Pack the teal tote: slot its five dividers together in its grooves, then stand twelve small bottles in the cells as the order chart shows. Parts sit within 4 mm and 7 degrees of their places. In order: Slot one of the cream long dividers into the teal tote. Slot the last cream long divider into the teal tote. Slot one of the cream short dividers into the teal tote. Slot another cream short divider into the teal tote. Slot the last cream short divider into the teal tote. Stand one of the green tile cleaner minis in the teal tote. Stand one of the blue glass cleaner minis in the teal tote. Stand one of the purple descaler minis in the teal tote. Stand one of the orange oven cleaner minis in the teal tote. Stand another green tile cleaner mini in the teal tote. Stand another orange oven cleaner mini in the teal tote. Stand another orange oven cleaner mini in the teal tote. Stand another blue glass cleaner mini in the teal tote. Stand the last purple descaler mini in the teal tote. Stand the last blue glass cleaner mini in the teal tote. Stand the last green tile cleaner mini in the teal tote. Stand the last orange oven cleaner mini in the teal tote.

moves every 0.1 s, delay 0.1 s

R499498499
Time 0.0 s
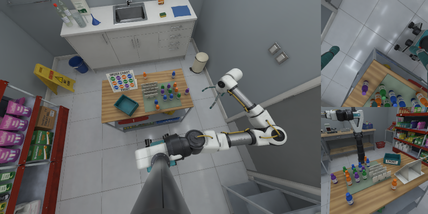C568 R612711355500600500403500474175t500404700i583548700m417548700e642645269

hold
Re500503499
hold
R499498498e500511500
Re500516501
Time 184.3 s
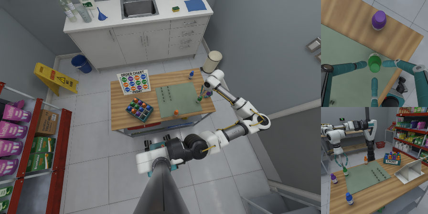C568 R600731370500600500515500401039t500474699i523513699m478513699e639655287

R499517499t500504500i496498500m504498500
R499514499t500504500i496498500m503498500
R499508498i496498500m503497500
Rt500504500i496498500m503498500
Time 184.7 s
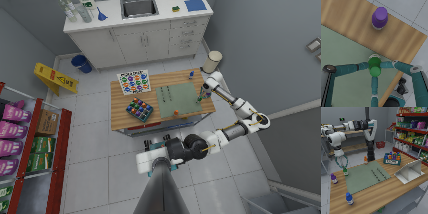C568 R600737370500600499515499401027t500480699i517510699m483510699e639655287

Rt500504500i496498500m504498500
Ri500500501m504498500
R499499499t500504500i501500500m499501500
Rt500503499i494497498m504498498
R499498499t500507497i487493495m511494496
R499496499t500507497i485492495m513492495
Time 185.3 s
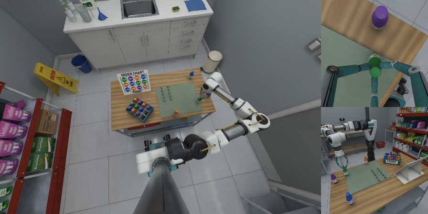C568 R600737370500600500515500401022t500484699i516509700m484509699e639655287

R499488499i487493496
R496478498m512494496
R488465495t500508498m513494496
R476455491i487493495
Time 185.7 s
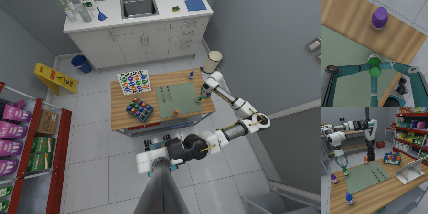C568 R599735370500600500515499401020t500484698i515509699m485508699e639655287

R461454486t500509497i485492494m515493495
R448458482t500511496i483490493m517492494
R439466480i482490493
R434472478e490483521
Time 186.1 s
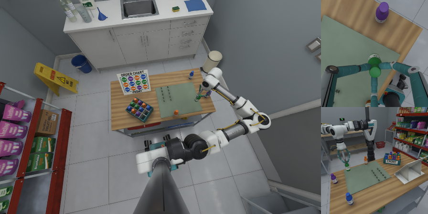C568 R587720366501600500515500401020t500485698i515509699m485508699e637652290

R432477477499500501500m517491494e488480524
R431481476e485476527
R430484476
R430487476
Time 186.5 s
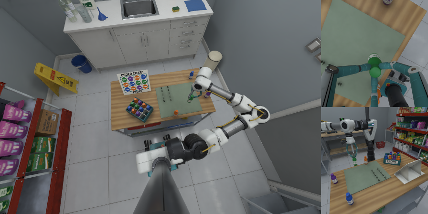C568 R565713359500600500515500401020t500485698i515509699m485508699e632644300

R430489476
R429491475499500500500
R429492475e465471539
R428492475e460469539
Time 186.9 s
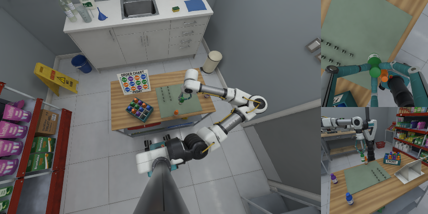C568 R543710351501600499515499401020t500485698i515509699m485508699e622635313

R429493475499500501500m518492494e456472538
R429494476e452474537
R429496476e448476536
R429496476e443477534
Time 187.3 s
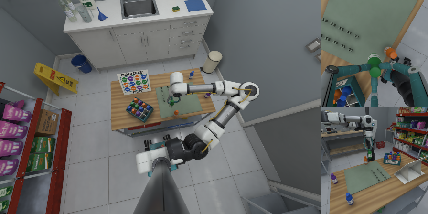C568 R524708344501600499515498401020t500485698i515509699m485508699e611627323

R429497475499500501500e439480532
R429497475e437483529
R429498475e434486526
R429498475e432488522
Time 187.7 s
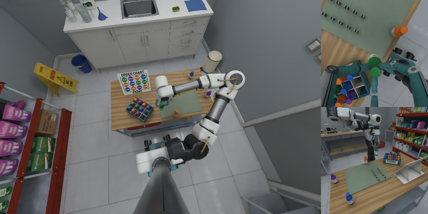C568 R501708337501600498515498401020t500485698i515509699m485508699e590619334

R429499475e431489518
R429499476499500501500e431492514
R434499477e435493509
R441498479
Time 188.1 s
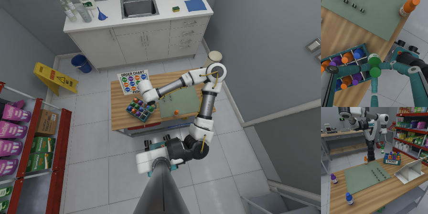C568 R476708328501600497515497401020t500485698i515509699m485508699e561614341

R454498483
R467499487
R480499492
hold
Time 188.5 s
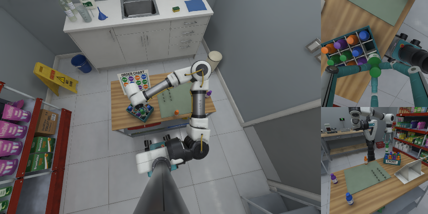C568 R462708323501600497515497401020t500485698i515509699m485508699e549614341

hold
hold
Rt500510497i481491492m518492493
hold
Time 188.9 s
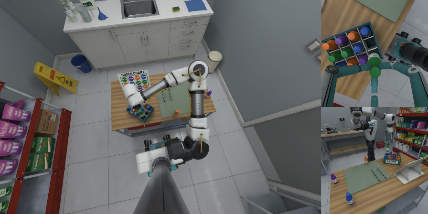C568 R461707322500600497515497401020t500485698i515509699m485508699e548614341

R499503499
R499511499500500499500
R499524498499500499500e495511505
R499539498e493519508
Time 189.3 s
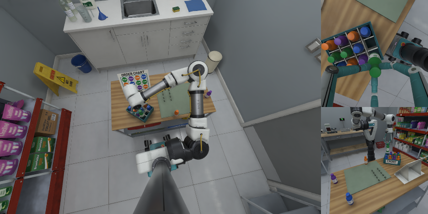C568 R461711322501600497515496401020t500485698i515509699m485508699e547615342

R499549498e490523509
R500553498
R500549498
R500542498
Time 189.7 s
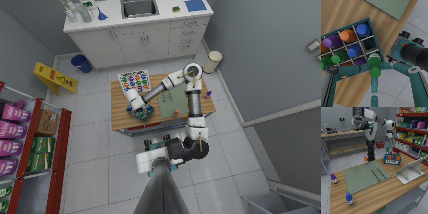C568 R461725322501600496515496401020t500485698i515509699m485508699e544621344

R499534498
R499525499
R499516499
hold
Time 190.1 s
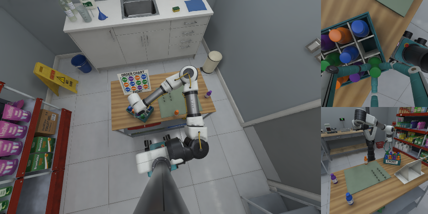C568 R461737322501600496515496401020t500485698i515509699m485508699e542629347

hold
hold
Ri482491493m519493493
hold
Rt500507498i486493495m514495495
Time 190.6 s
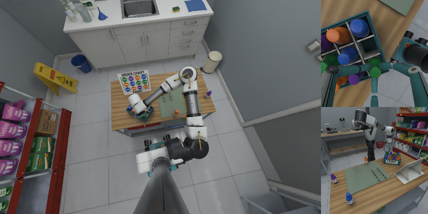C568 R461738322501600496515496401020t500485698i515509699m485509699e542630347

R499500499t500502500i495498499m505498499
Rt500499500i500501500m499500500
R499501499t500499500i501501500m499500500
Rt500498500i501501500m498501500
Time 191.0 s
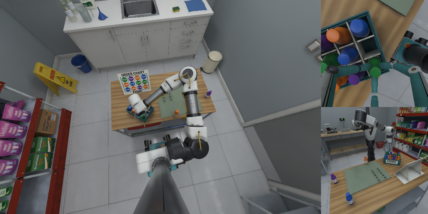C568 R461738322501600496515496401023t500484699i516510700m484509699e542630347

R500499499t500498500i502501500m498501500
R500496499t500494500i505502500m495503500
R500486499t500492501i506503500m494503500e503489497
R503475499t500492501m495503500
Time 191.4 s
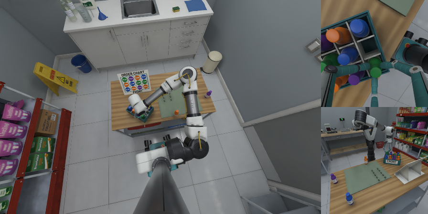C568 R461738322501600496515496401028t500481698i519511700m482511699e542630347

R518472501
R538476503499501499500
R555486506498502499500
R564493507497503499500e569497493
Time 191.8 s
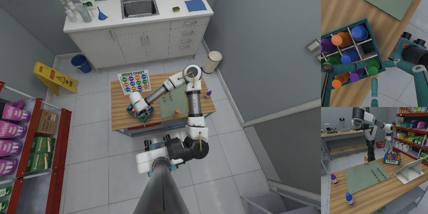C568 R468730323501600496515496401041t500473699i523514700m477514699e554624346

R568497508496503499500e572500489
R569499507496503499500
R568499507496503499500
R568500507497503499500
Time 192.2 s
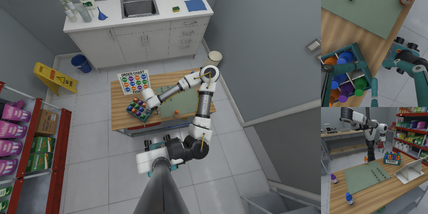C568 R487729326501600492512492401041t500473699i523514700m477514699e571624343

R568500508497503499500e573512471
R569500508497502499500e572512465
R568500508496502499500e569513461
R568500507496502499500
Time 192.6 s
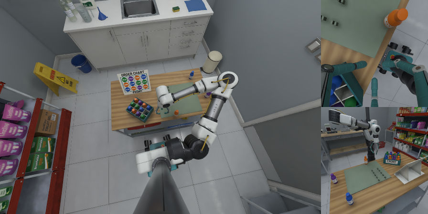C568 R509729329501599488508488401041t500473699i523514700m477514699e595628335

R566501507497503498500
R561502506498502498500
R550502505498502498500
R537502503499501499500
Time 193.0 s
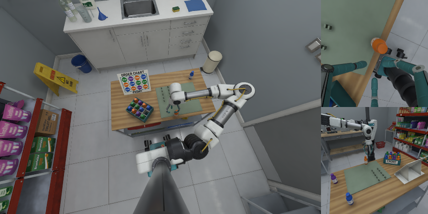C568 R530730332501599485506484401041t500473699i523514700m477514699e615634321

R521502502
hold
hold
R500499499
